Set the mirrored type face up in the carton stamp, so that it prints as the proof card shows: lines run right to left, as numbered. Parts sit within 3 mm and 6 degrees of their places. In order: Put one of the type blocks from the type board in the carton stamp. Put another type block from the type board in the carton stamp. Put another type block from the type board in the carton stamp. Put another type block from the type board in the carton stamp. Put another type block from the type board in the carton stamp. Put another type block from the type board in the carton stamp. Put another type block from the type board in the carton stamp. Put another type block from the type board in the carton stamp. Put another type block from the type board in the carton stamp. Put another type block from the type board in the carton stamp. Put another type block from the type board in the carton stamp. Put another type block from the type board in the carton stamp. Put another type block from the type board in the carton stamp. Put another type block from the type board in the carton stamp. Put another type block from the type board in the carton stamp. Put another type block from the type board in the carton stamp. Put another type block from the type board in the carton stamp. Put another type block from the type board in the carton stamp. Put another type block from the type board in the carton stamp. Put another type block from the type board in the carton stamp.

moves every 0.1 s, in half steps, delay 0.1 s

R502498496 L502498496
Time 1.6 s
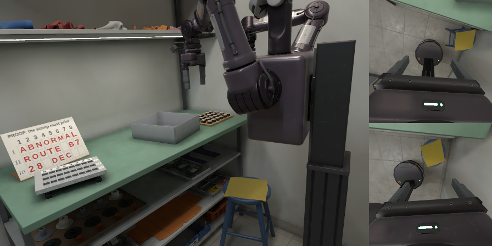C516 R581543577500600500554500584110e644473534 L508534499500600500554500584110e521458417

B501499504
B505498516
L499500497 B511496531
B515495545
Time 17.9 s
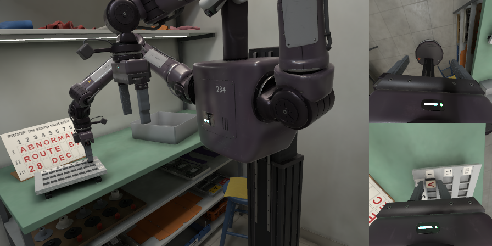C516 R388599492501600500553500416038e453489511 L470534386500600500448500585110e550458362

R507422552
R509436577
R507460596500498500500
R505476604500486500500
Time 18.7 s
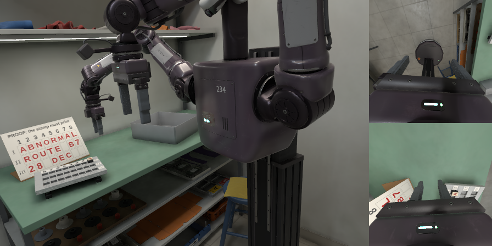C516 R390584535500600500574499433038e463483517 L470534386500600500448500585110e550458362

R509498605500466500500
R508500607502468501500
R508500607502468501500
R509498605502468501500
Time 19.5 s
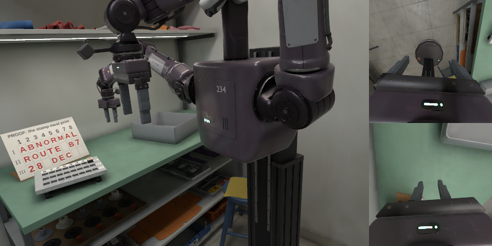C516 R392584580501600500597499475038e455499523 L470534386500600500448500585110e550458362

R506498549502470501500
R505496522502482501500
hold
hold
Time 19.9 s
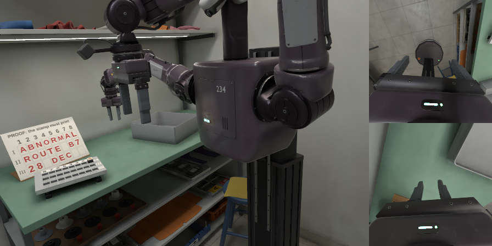C516 R393584586501600501599499490038e454504525 L470534386500600500448500585110e550458362

hold
hold
B499498493
B497495482
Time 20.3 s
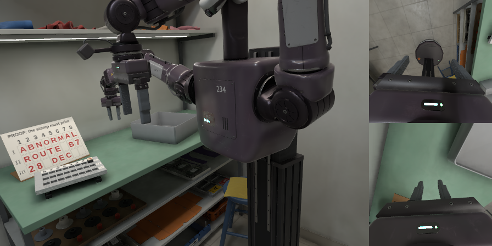C516 R393584587501600501599500489038e455503526 L469534386500600500448500586110e549458362

B496492469
B494490457
B492487446
B491485438
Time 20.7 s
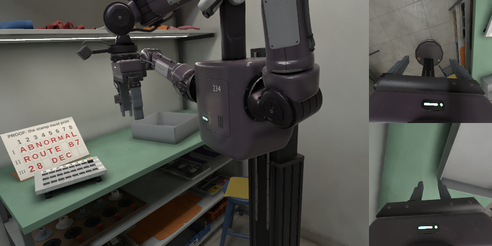C516 R414584611501600501597499476038e467504542 L463534402500600500460500591110e540458368

B490483433
B489483429
B489482427
B489483428
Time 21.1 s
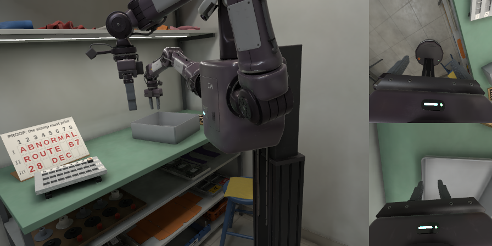C516 R456584646501600500590499455038e492503566 L459534431500600500480500598110e525458380

B490483431
B491485436
B492486443
B493488452
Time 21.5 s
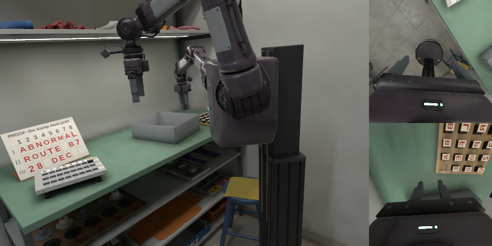C516 R500584668501600500579500438038e520503583 L460534457500600500501500600110e515458394

B495491464
B496495476
R501496494500500500500 B498498489
hold
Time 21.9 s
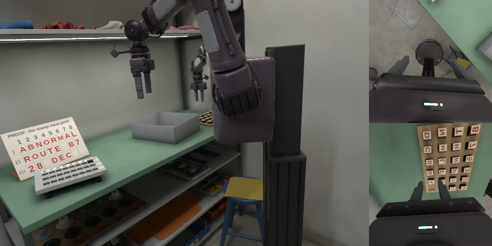C516 R519584675500600500574500432038e532503588 L462534468500600500509500600110e512458400

hold
hold
hold
hold
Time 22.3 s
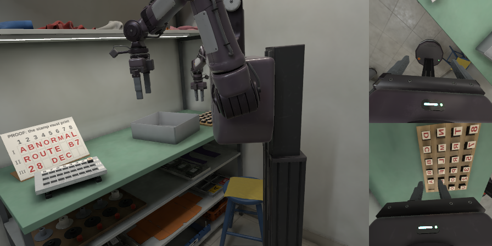C516 R518584674501600500574499432038e532504588 L461534467500600500508500600110e512458400

hold
hold
hold
R498520495
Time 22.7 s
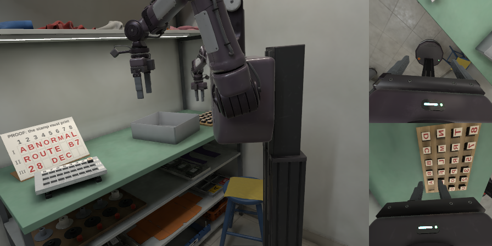C516 R518584674501600500574499432038e532504588 L461534467500600500508500600110e512458400

R494548493
R496576494
R499590497
R502584496
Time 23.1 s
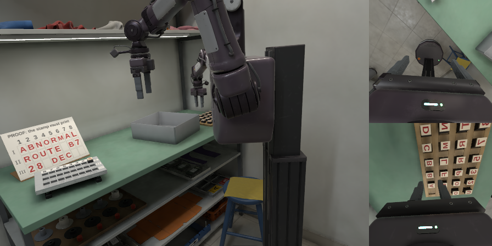C516 R517600674501600500574499432038e531512591 L461534467500600500508500600110e512458400

R502566496
R502544496502498501500
R502524496
R502510495
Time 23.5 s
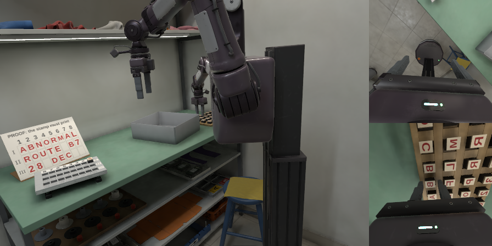C516 R517611674501600500574499433038e530519592 L461534467500600500508500600110e512458400

hold
hold
R502496495500500500482
hold
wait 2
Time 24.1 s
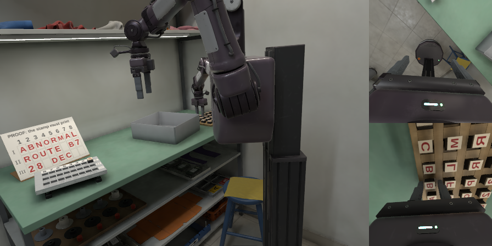C516 R517612674501600500574499433036e530519592 L461534467500600500508500600110e512458400

hold
hold
R502494496
R502480496500500500493
R502464495500500500504
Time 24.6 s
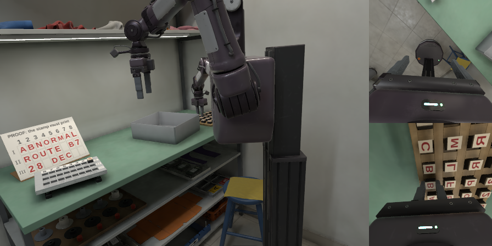C516 R517611674501600500574499433026e530518592 L461534467500600500508500600110e512458400

R500444491500502500500
R498428490
R493420486500506500500
R488420477500510500500
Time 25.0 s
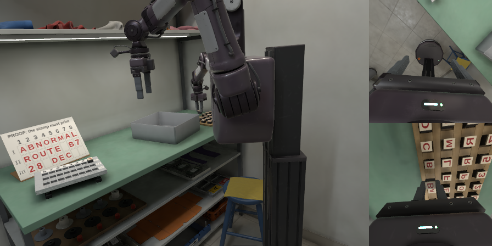C516 R516599673501600500573500432026e531508590 L461534467500600500508500600110e512458400

R478428466500516500500
R470440455500522500500
R461456447498528499500
R454472442498532499500e495462478
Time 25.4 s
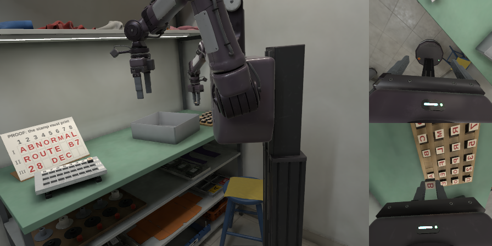C516 R510584666501600500562500422026e530494583 L461534467500600500508500600110e512458400

R450488437500532500500e499470482
R450496435500534500500
R455498440500532500500
R458496448500528500500
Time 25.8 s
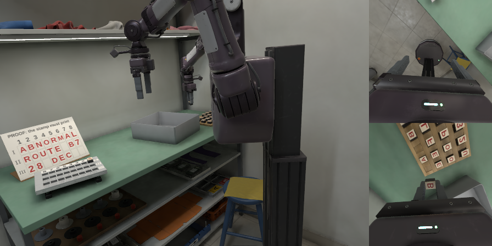C516 R499582652501600500540500408026e531487579 L461534467500600500508500600110e512458400

R469496462500520500500
R481498474500512500500
R493498486499506502500
hold
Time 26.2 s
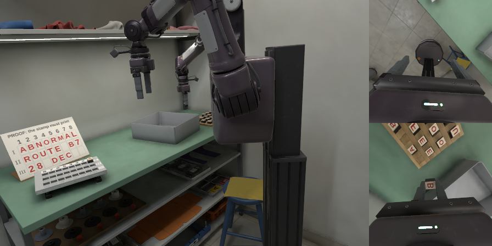C516 R493582645501600500527500404026e531485578 L461534467500600500508500600110e512458400

hold
hold
hold
B501502506
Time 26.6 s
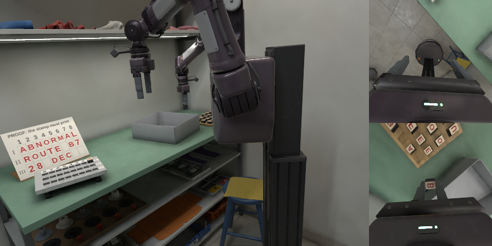C516 R493582645501600500527499404026e531485578 L461534467500600500508500600110e512458400

B502505516
R500496496 B503508528
B503512539
B504515549
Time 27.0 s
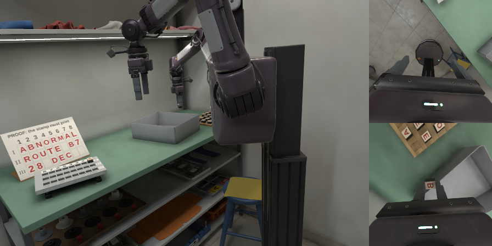C516 R477582636501600499535499406026e521485572 L460534457500600500500500600110e515458394

B505517558
B506519565
B506521570
B507522573
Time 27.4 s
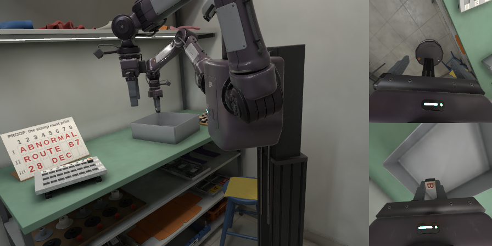C516 R441582609501600500553499415026e497485555 L460534429500600500481500598110e526458379

B507523575
B506523575
B506522573
L506498501 B506520570
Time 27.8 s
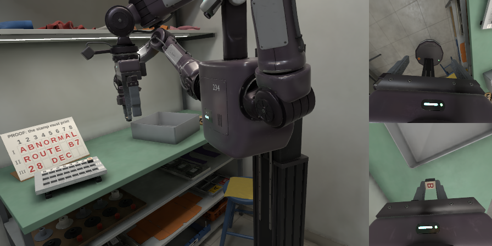C516 R406582568501600500571499430026e473485528 L466534398500600500458500591110e543458364

B506519565
B505517558
B504515549
B504512540
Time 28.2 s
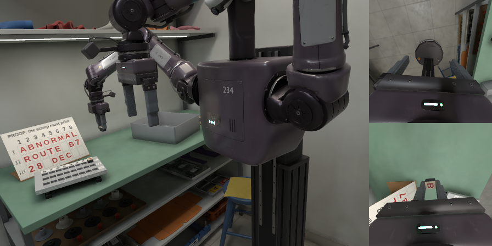C516 R387582531501600500583499444026e459485505 L477534375500600500442500582110e558458356

B503509530
B502505518
B501502507
hold
